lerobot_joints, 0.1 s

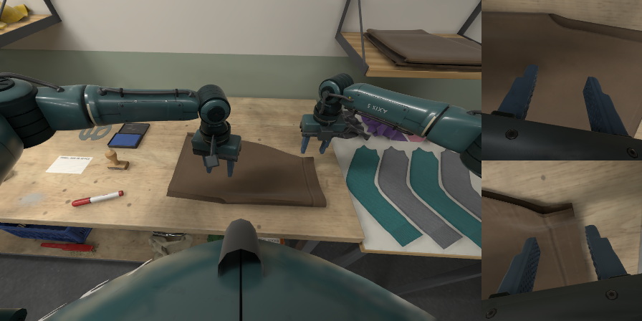R joints 77 37 -86 74 -99 84 39, 552 -232 732, 0 -1 -100, -2 -100 1, 50. L joints 87 23 -99 95 86 -81 60, 448 59 755, 0 1 -100, 22 98 1, 50. Torso joints 505. Base. Head 0 49. Camera 107 1 1184, 66 0 -75, 0 -100 0
{"right_j1.pos": 77.3, "right_j2.pos": 36.5, "right_j3.pos": -86.4, "right_j4.pos": 74.0, "right_j5.pos": -99.0, "right_j6.pos": 83.7, "right_j7.pos": 39.1, "right_grip.pos": 45, "left_j1.pos": 87.2, "left_j2.pos": 23.1, "left_j3.pos": -99.2, "left_j4.pos": 95.4, "left_j5.pos": 86.3, "left_j6.pos": -80.7, "left_j7.pos": 60.2, "left_grip.pos": 45, "t1.pos": 504.5, "forward.pos": 0.0, "left.pos": 0.0, "turn_left.pos": 0.0, "pan.pos": 0.0, "tilt.pos": 48.8}

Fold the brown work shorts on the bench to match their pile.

{"right_j1.pos": 77.3, "right_j2.pos": 35.6, "right_j3.pos": -86.4, "right_j4.pos": 74.3, "right_j5.pos": -99.2, "right_j6.pos": 83.9, "right_j7.pos": 40.8, "right_grip.pos": 45, "left_j1.pos": 87.2, "left_j2.pos": 23.1, "left_j3.pos": -99.2, "left_j4.pos": 95.4, "left_j5.pos": 86.3, "left_j6.pos": -80.7, "left_j7.pos": 60.2, "left_grip.pos": 45, "t1.pos": 504.5, "forward.pos": -0.9, "left.pos": -13.0, "turn_left.pos": 0.4, "pan.pos": 0.1, "tilt.pos": 48.7}
